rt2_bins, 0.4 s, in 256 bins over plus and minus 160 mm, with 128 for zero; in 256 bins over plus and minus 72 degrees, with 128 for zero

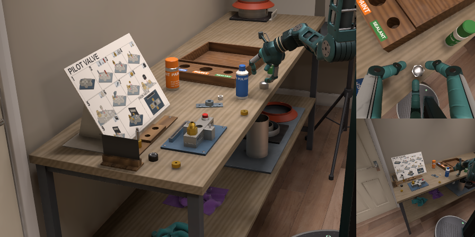R 112 -430 916, 3 -54 -84, -92 32 -23, 49, tips 0 -33 153, 28 16 153, -28 16 152. Base. Camera 1138 1363 1636, -32 -86 -40, -93 36 -3

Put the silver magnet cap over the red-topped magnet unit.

0 127 127 124 138 129 129 171 128 128 128 128 128 128 128 128 128 128 128 128
